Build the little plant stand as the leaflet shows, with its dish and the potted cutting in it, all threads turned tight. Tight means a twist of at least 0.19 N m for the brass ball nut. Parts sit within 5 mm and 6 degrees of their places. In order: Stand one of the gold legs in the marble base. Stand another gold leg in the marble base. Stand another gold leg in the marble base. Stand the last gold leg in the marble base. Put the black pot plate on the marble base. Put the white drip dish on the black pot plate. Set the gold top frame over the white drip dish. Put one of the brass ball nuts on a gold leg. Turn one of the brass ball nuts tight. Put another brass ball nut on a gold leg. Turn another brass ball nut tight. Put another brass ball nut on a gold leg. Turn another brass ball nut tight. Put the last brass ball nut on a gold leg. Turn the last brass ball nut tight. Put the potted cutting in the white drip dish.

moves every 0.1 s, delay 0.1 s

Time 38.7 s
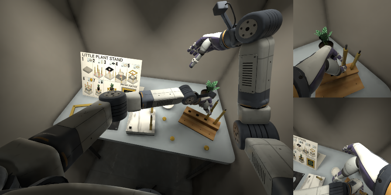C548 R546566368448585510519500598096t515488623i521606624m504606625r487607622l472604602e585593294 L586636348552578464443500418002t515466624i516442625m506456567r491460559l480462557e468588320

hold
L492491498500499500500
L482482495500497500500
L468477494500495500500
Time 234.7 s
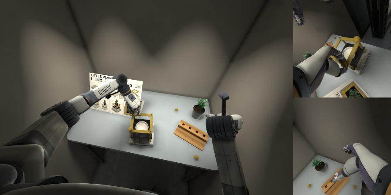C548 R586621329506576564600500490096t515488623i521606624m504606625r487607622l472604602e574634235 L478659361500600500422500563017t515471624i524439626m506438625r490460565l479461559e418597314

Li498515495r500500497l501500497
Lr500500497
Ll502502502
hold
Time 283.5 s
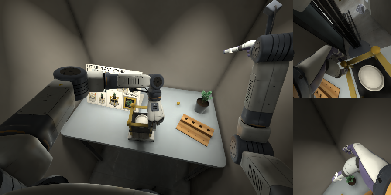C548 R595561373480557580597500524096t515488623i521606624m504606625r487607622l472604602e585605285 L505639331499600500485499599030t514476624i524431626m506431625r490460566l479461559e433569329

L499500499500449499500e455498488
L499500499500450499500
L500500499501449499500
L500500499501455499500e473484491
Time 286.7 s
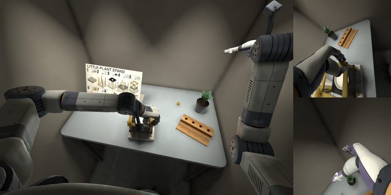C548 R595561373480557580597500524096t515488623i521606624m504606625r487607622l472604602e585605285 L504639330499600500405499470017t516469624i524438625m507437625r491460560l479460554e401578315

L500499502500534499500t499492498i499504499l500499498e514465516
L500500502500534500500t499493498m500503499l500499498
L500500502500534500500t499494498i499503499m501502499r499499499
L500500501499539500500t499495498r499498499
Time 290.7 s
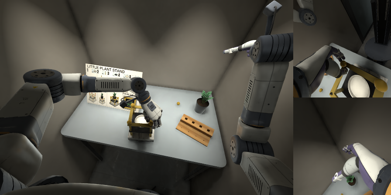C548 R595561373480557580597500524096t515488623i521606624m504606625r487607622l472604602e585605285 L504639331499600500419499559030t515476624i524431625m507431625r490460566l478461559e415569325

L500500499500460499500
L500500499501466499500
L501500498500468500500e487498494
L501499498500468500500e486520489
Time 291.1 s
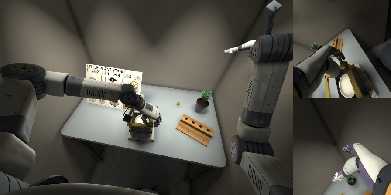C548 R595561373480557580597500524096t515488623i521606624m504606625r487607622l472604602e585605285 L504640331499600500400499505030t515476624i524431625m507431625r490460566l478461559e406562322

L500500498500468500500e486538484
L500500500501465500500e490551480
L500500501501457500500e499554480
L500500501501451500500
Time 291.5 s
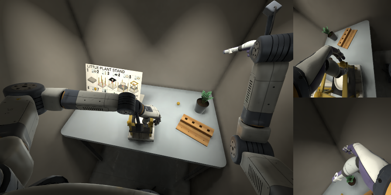C548 R595561373480557580597500524096t515488623i521606624m504606625r487607622l472604602e585605285 L505640330499600500414499449030t515476624i524431625m507431625r490460566l478461559e402581314

L501500501501449500500
L502500500501450500500
L501500500500457500500e534527502
L501500499500469500500
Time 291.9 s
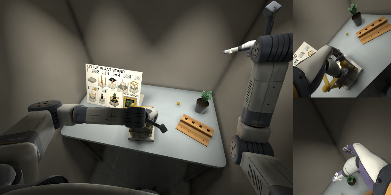C548 R595561373480557580597500524096t515488623i521606624m504606625r487607622l472604602e585605285 L505639331501600500461500408030t515476624i524431625m507431625r490460566l478461559e409593312

L500500500500484501500
hold
hold
hold
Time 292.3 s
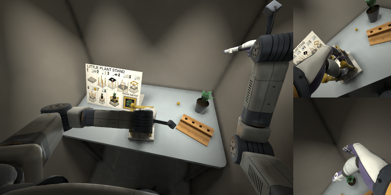C548 R595561373480557580597500524096t515488623i521606624m504606625r487607622l472604602e585605285 L505639331501600500481500402030t515476624i524431625m507431625r490460566l478461559e416597313

L500501500t500494500i500504501m500505500
L499501501
Li500505500m500505500
L499500500500502500500t501497499m500502499
L500500500500509500500t501489497i499506498m499505498r500500498l501500499
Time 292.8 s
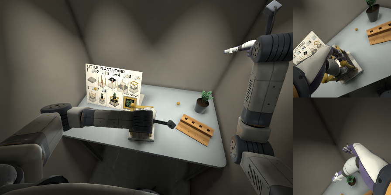C548 R595561373480557580597500524096t515488623i521606624m504606625r487607622l472604602e585605285 L504639331500600500480500402021t515471625i524435626m507435626r490460566l478461559e416597313

L500500500500519500500t501487496i499506498m499506497r500500497l501500497
L500499500500534500500t500489497r500500497e472477500
L499499500500546500500t500489497m500506498r500500497l501500497
L499499500500552500500t500487496i499506498r500500497
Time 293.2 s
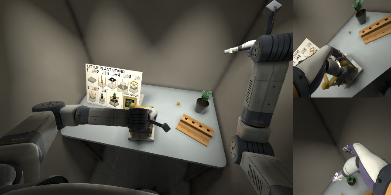C548 R595561373480557580597500524096t515488623i521606624m504606625r487607622l472604602e585605285 L504640331499600500454500411017t516469624i523437625m506437625r490460563l479461557e409592313

L500500500500551499500t500485495i499507498m500507497r500500497l500500498e479462506
L500499500499544499500t500486496m500507498r500500497l500500498e491457513
L500499500499538499500t500487496i499506498l500500498e503452518
L500499501499534499500t500488496m500506498r500499497l500499498e509454518
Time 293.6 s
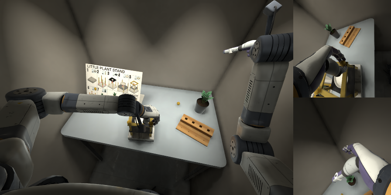C548 R595561373480557580597500524096t515488623i521606624m504606625r487607622l472604602e585605285 L504640330499600500407499463016t515468624i523437625m506437625r490460560l479461554e401577316

L500499502500533500500t499489497i499505499e514463516
L500499502500533500500m500505498l500499499
L500499501500533500500t499490497r499499499l500499499
L500500501499537500500
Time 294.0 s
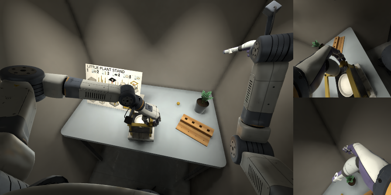C548 R595561373480557580597500524096t515488623i521606624m504606625r487607622l472604602e585605285 L504640331499600501401499511017t516469624i523437625m506437625r491459557l479460552e405563322

L500500501499543500500t498492498i500504499m500504499r499499499l500499499
L501500500499548500500t498493498r500498499e534511512
L501499500499552500500i500503499
L502499500500553500500t498494498m500503498
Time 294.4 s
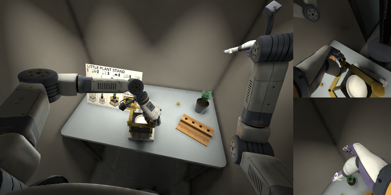C548 R595561373480557580597500524096t515488623i521606624m504606625r487607622l472604602e585605285 L504640331500600501424500565017t515469624i524437625m506437625r490458556l478458551e415568325

L502500499500554501500e550500512
L501499499500554501500m500503499
L501499499500554501500t499492498i499503499m500504499e548495507
L502499499500554501500t500488497i499505499m500505499
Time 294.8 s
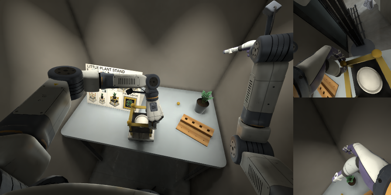C548 R595561373480557579597500524096t515488623i521606624m504606625r487607622l472604602e585605285 L504640331501600501492499600018t515469624i524437625m506437625r490457556l478458551e434569330

L501499499500554502500m500505498e541492502
L501499499500553502500t499489497m500506498
L501499499500554501500t499491497m500505498e530488500
L501499499500551501500t499493498i499504499m500504499
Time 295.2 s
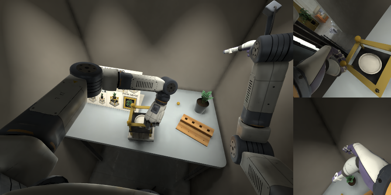C548 R595561373480557579597500524096t515488623i521606624m504606625r487607622l472604602e585605285 L504640331501600500564499577017t515469624i524437625m506437625r490457556l478458551e450566331

L500499499501542501500t499494498i499503499
L500499499501530501500
L500499499500516501500i500503499m500503499
Lr500500501l500500501
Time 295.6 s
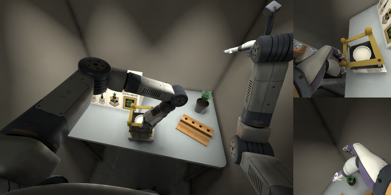C548 R595561373480557580597500524096t515488623i521606624m504606625r487607622l472604602e585605285 L505640331500600500597500526018t515469624i523437625m506437625r490457556l478458551e456562331

Lt499493498m500504498
Lt499492498
Lr500500499l501500500
Li499504499
Ll500500499
hold
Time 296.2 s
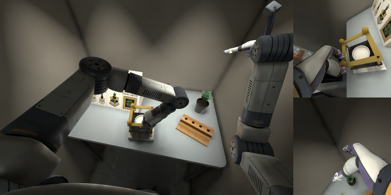C548 R595561373480557580597500524096t515488623i521606624m504606625r487607622l472604602e585605285 L505640331500600500598500522017t514469624i524437625m506437625r490457556l478458551e456562331

hold
L500498500500496500500t499495499i500502499m500503499e500498500
L500498500500491500500t500499500i500501500m500501500e498499500
L500499500500479500500t500502500i500498500m500498500
L500499500500467500500t501504500i500496500m500496500
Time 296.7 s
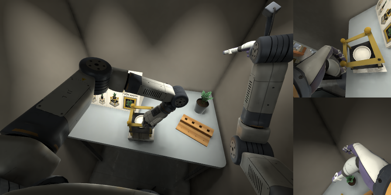C548 R595562373480557580597500524096t515488623i521606624m504606625r487607622l472604602e585605285 L505640331500600500595500532019t514470624i524437625m506436626r490457556l478458551e456562331

L500500500500456499500t501504500i500495500m500496500e484509501
L500501500500449499500m500497500
L499500501500445500500t500502500r500501504l500500501e469509500
L499500501500444500500m500499500r500501503l501502505
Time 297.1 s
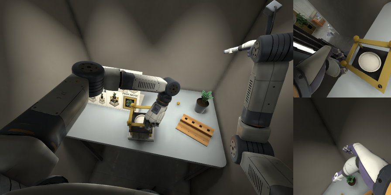C548 R595561373480557580597500524096t515488623i521606624m504606625r487607622l472604602e585605285 L505639331500600500546500589028t514474624i524432625m506432625r490458557l478458551e447567331

L499500500500444499500r500502507l501502504e456506497
L499500499500444499500r500501504l501502505
L499500499500444499500t501501500r500500504l500500503e450502492
L499500499500444499500i500499500r500500502l500500503
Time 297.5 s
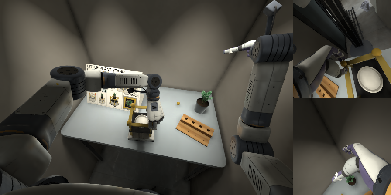C548 R595561373480557580597500524096t515488623i521606624m504606625r487607622l472604602e585605285 L505639331499600501476499597029t514475624i524431625m506431626r490459562l479461556e433569330

L499500499500444499500r500500502e449497486
L499500499500446499500r500500502
L500500499500453499500r500500502l501500501e466487489
L500500499501460499500r500501501e479480494
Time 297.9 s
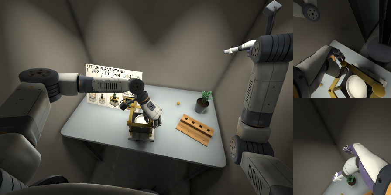C548 R595561373480557580597500524096t515488623i521606624m504606625r487607622l472604602e585605285 L504639331499600500410499544030t515476624i524430625m506431626r490459565l479460559e410566324

L500500499501464499500
L500500498500467499500
L500500498499469499500e489502494
L500499498500469499500e486525488
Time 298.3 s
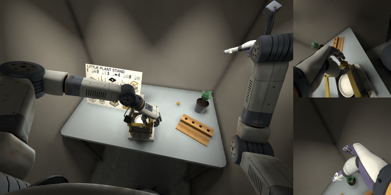C548 R595561373480557580597500524096t515488623i521606624m504606625r487607622l472604602e585605285 L504640331499600500400499502030t515476624i524430625m506431626r490460566l479460559e406560322

L501500499500467500500e486544483
L500500500500459500500e492557479
L500501501501451500500e503557481
L500500501501446500500
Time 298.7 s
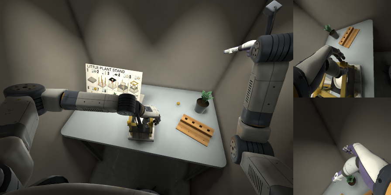C548 R595561373480557579597500524096t515488623i521606624m504606625r487607622l472604602e585605285 L504639330500600499419499441030t515476624i524430625m506431626r490460566l479460559e402582314

L501499501501446500500
L501500500501452500500
L501500500500464501500e533522503
L501500500500479501500
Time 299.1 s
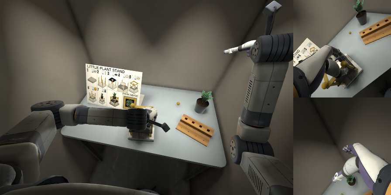C548 R595561373480557580597500524096t515488623i521606624m504606625r487607622l472604602e585605285 L504639331501600500468500405030t515476624i524430625m506431626r490460566l479460559e410593313

hold
hold
L499501499
hold
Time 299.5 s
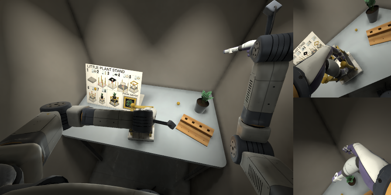C548 R595561373480557580597500524096t515488623i521606624m504606625r487607622l472604602e585605285 L505639331501600500480500402030t515476624i524430625m506431626r490460566l479460559e416596314

hold
L500501500
L500502500
hold
hold
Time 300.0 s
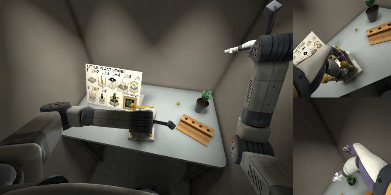C548 R595561373480557580597500524096t515488623i521606624m504606625r487607622l472604602e585605285 L504639330500600500480500402030t515476624i524430625m506431626r490460566l479460559e416596313

hold
Lt500495500i500505500m500505500
hold
L499500500i500505500m500506500
Lt500496500i500505500m500506500
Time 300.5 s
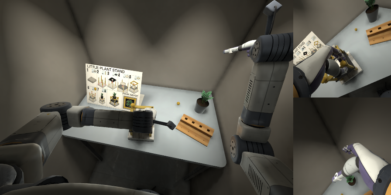C548 R595561373480557580597500524096t515488623i521606624m504606625r487607622l472604602e585605285 L504640330500600500480500402021t515471624i524435625m506436626r490460566l479460559e416596313

Lt500496500i500505500m500506500
Lt500501500i500505500m500500499
Lt500493498i499503499m500504498
Lt502479493i498509497m500511495r500499498l500500498
Lt503468487i497514494m499516493r500500497
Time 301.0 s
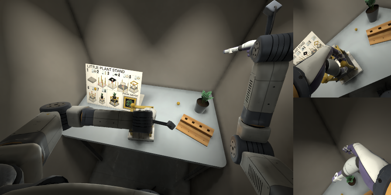C548 R595561373480557580597500524096t515488623i521606624m504606625r487607622l472604602e585605285 L504640330500600500480500402017t515471624i524438626m506438625r490460566l479460559e416596313

Lt502475490i498511495m499513494r500500497l500500497
Lt502475491i498512496r500500497
Lm500513494r500500497l501499498
Lr500500497l501499498
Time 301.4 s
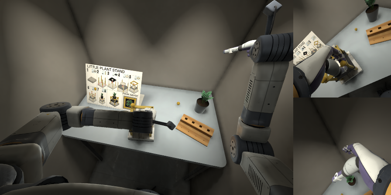C548 R595561373480557580597500524096t515488623i521606624m504606625r487607622l472604602e585605285 L504640330500600500480500402015t516469624i524439625m505439625r490460562l479460556e416596313

hold
Lr500500497l500500498
hold
Li498513495r499499498l500500498
hold
Lt502474490m500514494r500499499l500499499
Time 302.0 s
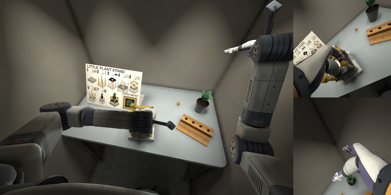C548 R595561373480557580597500524096t515488623i521606624m504606625r487607622l472604602e585605285 L504640330500600500480500402015t516469624i524439625m506439625r490459558l479459552e416596313

hold
Lr500499499l500499499
hold
hold
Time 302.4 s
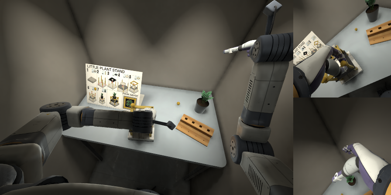C548 R595561373480557580597500524096t515488623i521606624m504606625r487607622l472604602e585605285 L504640330500600500480500402015t516469624i525439625m507439626r490459557l478458551e416596313

L501498500t503472489i497513495r499499499
Lm498515493
Lt503471488i497514495
Lt504468486i497516494m498517492r500499500
Lt504465484i497517493m499518491
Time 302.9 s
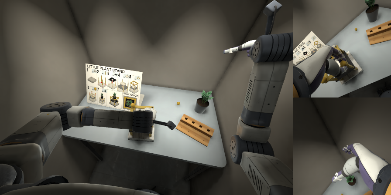C548 R595561373480557579597500524096t515488623i521606624m504606625r487607622l472604602e585605285 L504640330500600500480500402015t515469624i524439625m506439626r489458556l478458551e416596313

Ll501502504
hold
Ll501502504
Ll502502503
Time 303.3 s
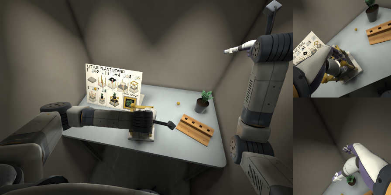C548 R595561373480557580597500524096t515488623i521606624m504606625r487607622l472604602e585605285 L504640330500600500480500402014t516469624i525440625m505440625r490457556l479460554e416596313

Ll502502503
Ll502502503
Lm500517491l502502503
hold
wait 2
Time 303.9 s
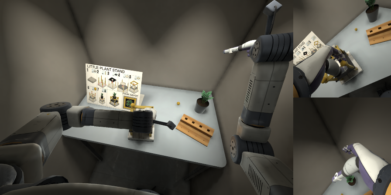C548 R595561373480557579597500524096t515488623i521606624m504606625r487607622l472604602e585605285 L504640330500600500480500402014t516469624i525440625m507440625r490457556l481464559e416596313

L500498499500510500500
L500498500500521500500
L500499500500536500500e471476500
L499499500500548500500
